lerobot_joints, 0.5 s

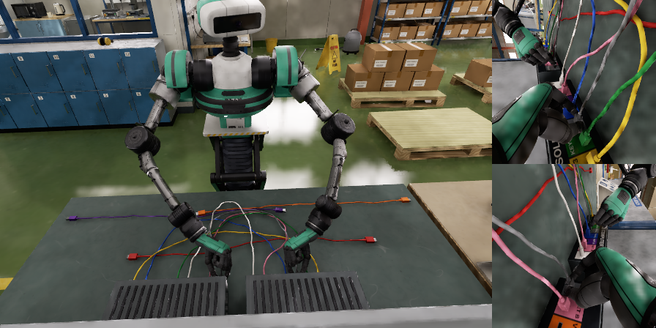R joints 54 28 -73 65 90 -22 -92, 624 -54 46, 69 4 -72, -3 100 2, 3, tips 17 35 124, 16 60 125, 7 45 63, -10 43 55, -22 42 51. L joints 47 39 -61 67 102 -31 -114, 622 180 46, 71 0 -71, 4 100 4, 2, tips 17 -35 124, 16 -60 126, 7 -45 63, -10 -43 56, -22 -42 51. Torso joints 338. Base. Camera 1079 38 795, -81 0 -59, 2 100 -3
{"right_j1.pos": 53.9, "right_j2.pos": 27.5, "right_j3.pos": -72.9, "right_j4.pos": 65.2, "right_j5.pos": 89.8, "right_j6.pos": -22.2, "right_j7.pos": -92.4, "right_grip.pos": 3, "right_thumb_x.pos": 16.7, "right_thumb_y.pos": 35.1, "right_thumb_z.pos": 123.8, "right_index_x.pos": 15.7, "right_index_y.pos": 60.4, "right_index_z.pos": 125.0, "right_middle_x.pos": 6.9, "right_middle_y.pos": 45.1, "right_middle_z.pos": 62.7, "right_ring_x.pos": -10.3, "right_ring_y.pos": 43.5, "right_ring_z.pos": 55.3, "right_little_x.pos": -21.9, "right_little_y.pos": 41.8, "right_little_z.pos": 50.8, "left_j1.pos": 47.5, "left_j2.pos": 39.0, "left_j3.pos": -61.5, "left_j4.pos": 67.0, "left_j5.pos": 102.0, "left_j6.pos": -30.6, "left_j7.pos": -114.0, "left_grip.pos": 2, "left_thumb_x.pos": 16.7, "left_thumb_y.pos": -35.1, "left_thumb_z.pos": 124.1, "left_index_x.pos": 15.9, "left_index_y.pos": -60.3, "left_index_z.pos": 125.5, "left_middle_x.pos": 6.9, "left_middle_y.pos": -44.6, "left_middle_z.pos": 62.8, "left_ring_x.pos": -10.5, "left_ring_y.pos": -43.2, "left_ring_z.pos": 55.7, "left_little_x.pos": -21.9, "left_little_y.pos": -41.8, "left_little_z.pos": 50.9, "t1.pos": 337.6, "forward.pos": 0.0, "left.pos": 0.0, "turn_left.pos": 0.0}

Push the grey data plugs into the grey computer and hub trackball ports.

{"right_j1.pos": 56.3, "right_j2.pos": 25.5, "right_j3.pos": -74.1, "right_j4.pos": 61.9, "right_j5.pos": 88.8, "right_j6.pos": -25.9, "right_j7.pos": -95.0, "right_grip.pos": 0, "right_thumb_x.pos": 18.6, "right_thumb_y.pos": 66.5, "right_thumb_z.pos": 109.3, "right_index_x.pos": 21.7, "right_index_y.pos": 28.9, "right_index_z.pos": 109.0, "right_middle_x.pos": 6.8, "right_middle_y.pos": 45.2, "right_middle_z.pos": 62.2, "right_ring_x.pos": -10.5, "right_ring_y.pos": 43.4, "right_ring_z.pos": 55.2, "right_little_x.pos": -21.1, "right_little_y.pos": 41.0, "right_little_z.pos": 51.7, "left_j1.pos": 49.1, "left_j2.pos": 37.2, "left_j3.pos": -61.7, "left_j4.pos": 63.7, "left_j5.pos": 101.5, "left_j6.pos": -33.2, "left_j7.pos": -117.0, "left_grip.pos": 0, "left_thumb_x.pos": 18.2, "left_thumb_y.pos": -67.4, "left_thumb_z.pos": 108.7, "left_index_x.pos": 22.9, "left_index_y.pos": -26.3, "left_index_z.pos": 108.0, "left_middle_x.pos": 6.9, "left_middle_y.pos": -45.2, "left_middle_z.pos": 62.4, "left_ring_x.pos": -10.6, "left_ring_y.pos": -42.8, "left_ring_z.pos": 55.8, "left_little_x.pos": -21.4, "left_little_y.pos": -41.8, "left_little_z.pos": 50.9, "t1.pos": 337.6, "forward.pos": -0.1, "left.pos": 0.0, "turn_left.pos": 0.0}
